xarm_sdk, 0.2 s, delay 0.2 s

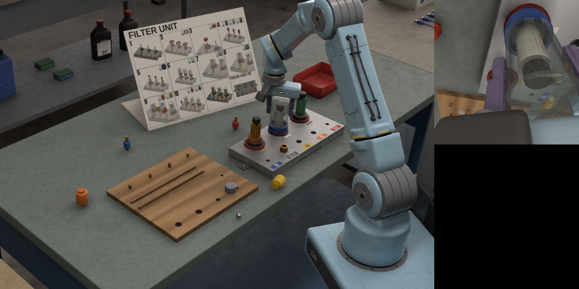R 133 -513 951, 0 0 -100, -87 50 0, 52. Base. Camera 802 1040 1918, -26 -80 -55, -96 29 4
arm.set_servo_cartesian([132.6, -512.9, 951.3, 180.0, -0.2, -119.7])
arm.set_gripper_position(610)
base.move(0.0, 0.0, 0.0)

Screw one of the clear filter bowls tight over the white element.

arm.set_servo_cartesian([113.6, -525.8, 951.2, 180.0, -0.2, -171.1])
arm.set_gripper_position(515)
base.move(-0.2, -0.1, 0.0)
